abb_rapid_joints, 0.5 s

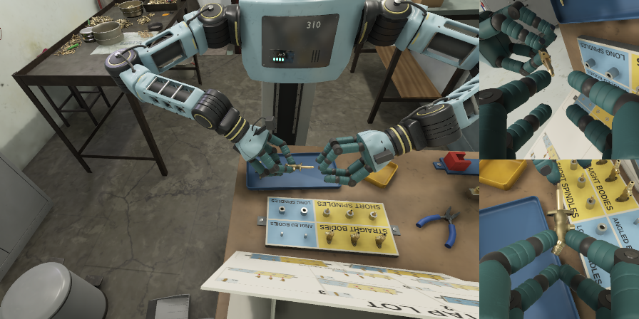R joints 71 58 -79 122 -86 42 -110, 433 -29 89, 17 75 -64, 97 -23 -1, 5, tips 19 -9 130, 19 13 130, -19 6 130, -19 -5 130. L joints 71 65 -80 116 -53 36 101, 460 61 122, 17 -88 -44, 33 47 -82, 14, tips 18 15 131, 19 -15 131, -19 -15 131, -19 15 131. Torso joints 635. Base. Camera 845 -66 567, -67 -11 -74, -10 99 -6
T_ROB_R: MoveAbsJ [70.7,58.0,-79.1,122.3,-85.5,42.2,-110.1], vmax, fine, tool0;
T_ROB_R: g_MoveTo 5.3;
T_ROB_R: Set_thumb [19.0,-8.7,130.1];
T_ROB_R: Set_index [18.6,12.8,130.1];
T_ROB_R: Set_middle [-18.6,5.6,129.6];
T_ROB_R: Set_ring [-18.6,-5.2,129.8];
T_ROB_L: MoveAbsJ [70.6,64.7,-79.6,115.8,-53.3,35.5,100.8], vmax, fine, tool0;
T_ROB_L: g_MoveTo 13.9;
T_ROB_L: Set_thumb [18.3,15.2,131.0];
T_ROB_L: Set_index [18.6,-14.9,130.9];
T_ROB_L: Set_middle [-18.6,-14.9,131.1];
T_ROB_L: Set_ring [-18.6,14.9,130.8];
Set_torso [634.6];
Set_base [0.0,0.0,0.0];

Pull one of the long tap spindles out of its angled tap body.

T_ROB_R: MoveAbsJ [73.0,57.4,-81.1,125.6,-88.8,41.2,-104.2], vmax, fine, tool0;
T_ROB_R: g_MoveTo 0.0;
T_ROB_R: Set_thumb [19.0,1.1,125.5];
T_ROB_R: Set_index [17.6,-2.5,123.1];
T_ROB_R: Set_middle [-18.6,-8.4,121.7];
T_ROB_R: Set_ring [-18.6,8.8,122.0];
T_ROB_L: MoveAbsJ [59.6,67.4,-73.4,112.9,-30.2,38.5,93.6], vmax, fine, tool0;
T_ROB_L: g_MoveTo 14.4;
T_ROB_L: Set_index [18.6,-15.4,131.1];
T_ROB_L: Set_middle [-18.6,-14.8,131.4];
T_ROB_L: Set_ring [-18.6,14.6,130.9];
Set_base [0.0,-0.1,0.0];
